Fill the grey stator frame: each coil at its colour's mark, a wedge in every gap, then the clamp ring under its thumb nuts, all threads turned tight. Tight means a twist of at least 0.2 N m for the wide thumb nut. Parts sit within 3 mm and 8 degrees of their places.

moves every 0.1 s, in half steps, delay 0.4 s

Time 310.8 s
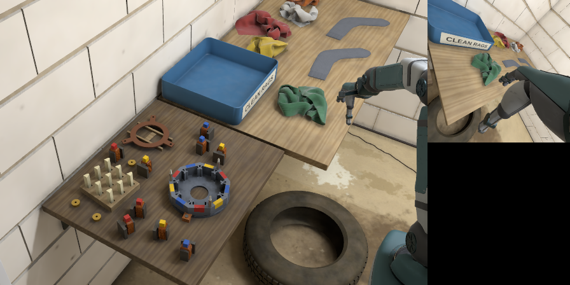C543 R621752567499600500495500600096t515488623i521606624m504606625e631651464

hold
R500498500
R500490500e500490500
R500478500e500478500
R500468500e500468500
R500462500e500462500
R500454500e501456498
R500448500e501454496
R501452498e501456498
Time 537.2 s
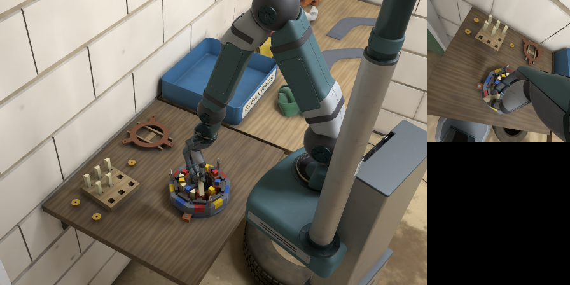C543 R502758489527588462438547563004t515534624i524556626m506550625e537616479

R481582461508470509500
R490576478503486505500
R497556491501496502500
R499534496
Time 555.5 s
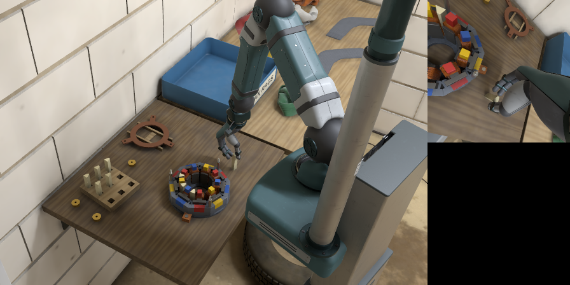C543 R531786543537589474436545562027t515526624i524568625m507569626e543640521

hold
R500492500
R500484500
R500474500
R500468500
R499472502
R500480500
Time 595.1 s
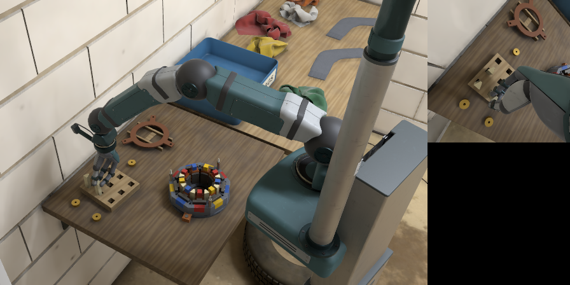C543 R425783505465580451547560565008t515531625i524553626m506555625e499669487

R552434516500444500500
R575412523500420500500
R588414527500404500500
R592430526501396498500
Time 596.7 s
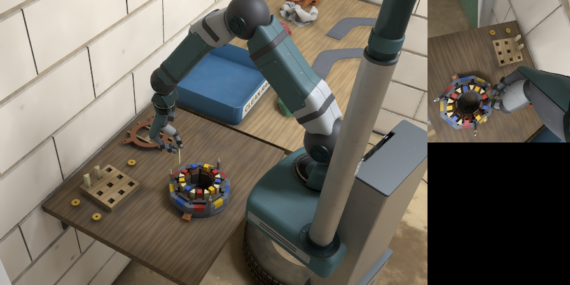C543 R486755519560580502420560498008t515532625i525554625m506555625e525629492

R554538508500450500500
R526526504498476499500
R508518500
R500514500500498500500
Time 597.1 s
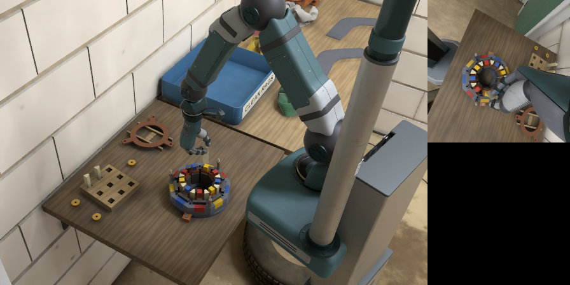C543 R507760523545580540441560447008t515532625i525554625m506555625e533624493

R498510501
R499506502
hold
hold
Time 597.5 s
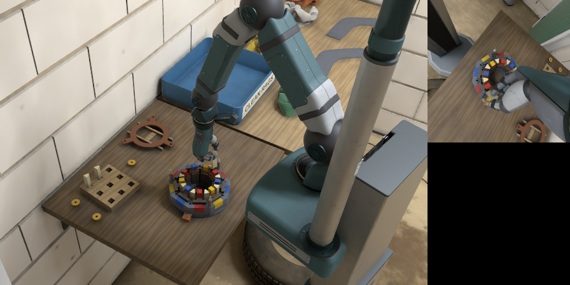C543 R512766524537580547451560437008t515532625i525554625m506555625e533626496

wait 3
R503510497501498502500
R504518495505496506500
R502518494
R499514496501498502500
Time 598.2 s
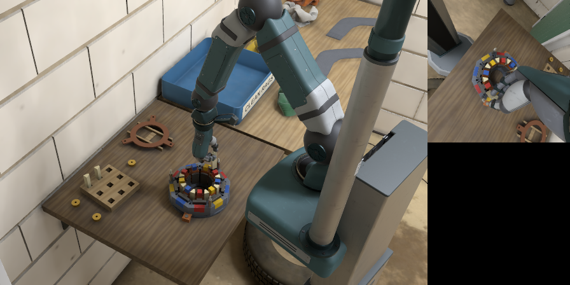C543 R512767524537580548451560437008t515532625i525554625m506555625e532627497

R495510494500496500500
R493508489500496500500
R493506489500496500500
R495506490
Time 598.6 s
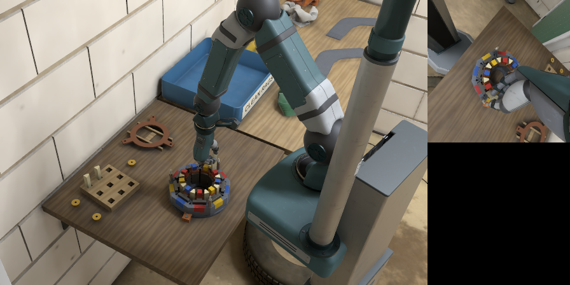C543 R512770524534580550450560437008t515532625i525554625m506555625e531628498

R497512495500498500500
R500518500
R503522505500502500500
R505522506
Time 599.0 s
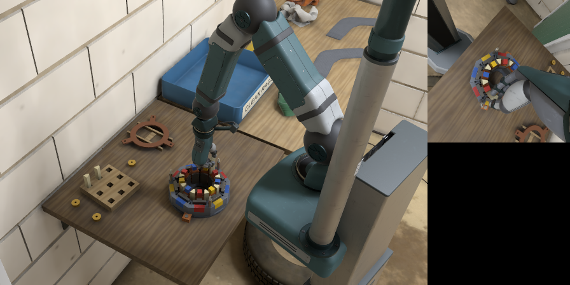C543 R511772522533580551452560436007t515532625i525554625m506555625e529629497

R503514503
R502506501
hold
hold
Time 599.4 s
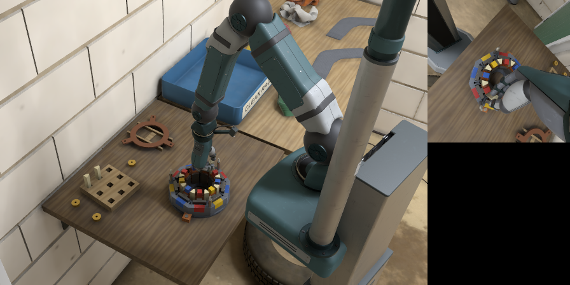C543 R511775522533580551452560436007t515533625i525554625m506555625e527632499

hold
Rt500501499i499501500m500502500
Rt500497499i500507500m500508500
Rt500495500i501511500m500511500
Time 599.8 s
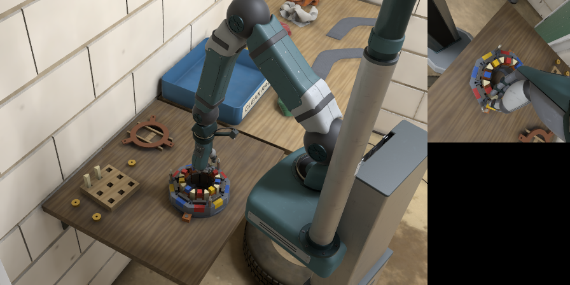C543 R511777522533580551452560436007t515533625i525554625m506555625e526633500

Rt500494500i501511500m500511500
Ri499508500
Rt500498500i499506500m500502500
Ri499506501
Ri500506501
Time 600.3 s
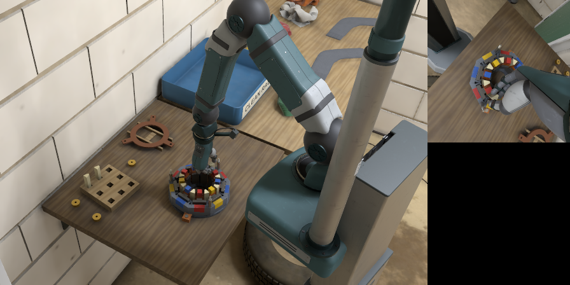C543 R511777522533580551452560436015t515531624i525560625m506561625e526633500

R497500497i500506501
R493500494500498500500i500507501
Ri500504501
Ri500498500
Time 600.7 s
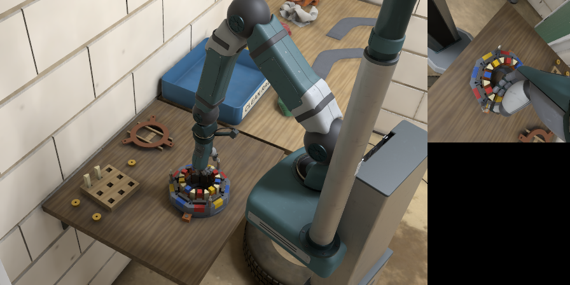C543 R512777522533580551452560436024t515527624i523564624m506567625e526633500

hold
hold
R479474500500516500500
R456452501499538502500
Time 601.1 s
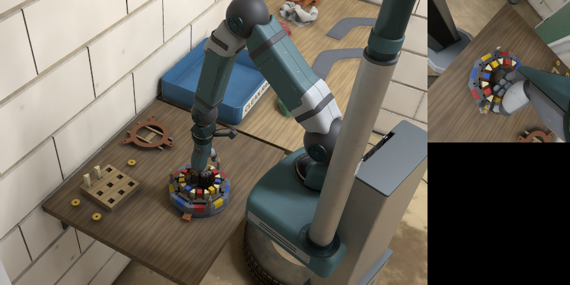C543 R511777521533580551453560436027t515526624i523570625m506567625e526633499

R424460504498568501500
R400484507496592501500
R386498511496606501500
R386500511498612501500
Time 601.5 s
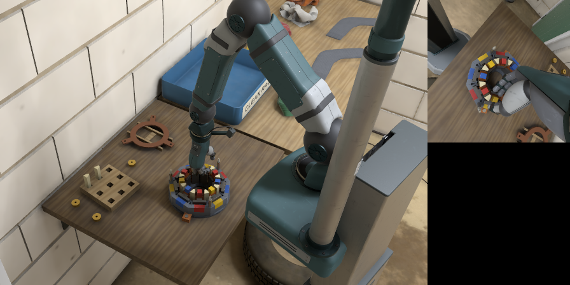C543 R508773521536580548447560440026t515526624i523568625m506567625e526632498

R389500508498614501500
R393500509498614501500
R395502510498616501500
R395502508498616501500
